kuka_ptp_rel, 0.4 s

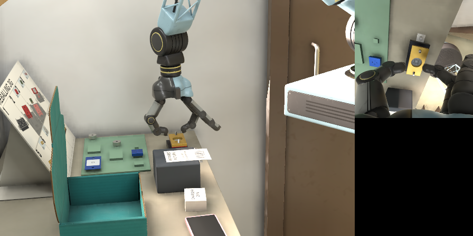R joints -57 42 -32 120 41 31 110, 537 279 59, -1 -2 -100, -42 -91 3, 38, tips 0 -31 158, 30 122 159, 0 30 160, -30 121 160. Torso joints 587. Camera -705 1350 642, 72 -62 -31, -66 -75 -3

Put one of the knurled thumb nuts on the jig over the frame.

PTP_REL {A1 7.47, A2 -0.20, A3 9.94, A4 -6.74, A5 -13.54, A6 0.33, A7 -30.98}
GRIP(27.1)
SET_thumb({thumb_x 0.0, thumb_y 0.1, thumb_z -1.0})
SET_middle({middle_x 0.0, middle_y -4.2, middle_z -1.6})
SET_ring({ring_x 0.0, ring_y -1.7, ring_z 1.7})
